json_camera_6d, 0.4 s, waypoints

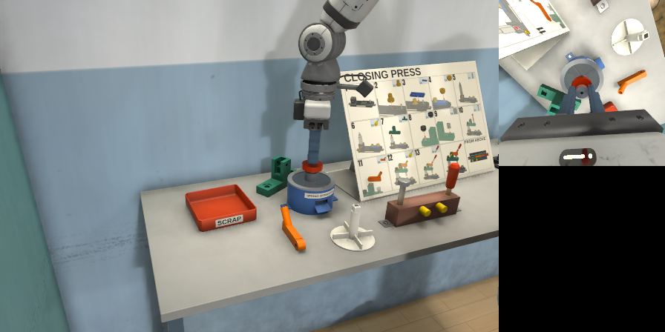R 133 -23 774, 0 91 40, -17 40 -90, 22. Camera 408, 0 -91 -40
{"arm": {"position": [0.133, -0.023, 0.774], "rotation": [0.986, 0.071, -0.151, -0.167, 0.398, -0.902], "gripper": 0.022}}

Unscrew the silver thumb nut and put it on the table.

{"arm": {"position": [0.133, -0.023, 0.774], "rotation": [0.824, -0.229, 0.518, 0.566, 0.340, -0.751], "gripper": 0.000}}
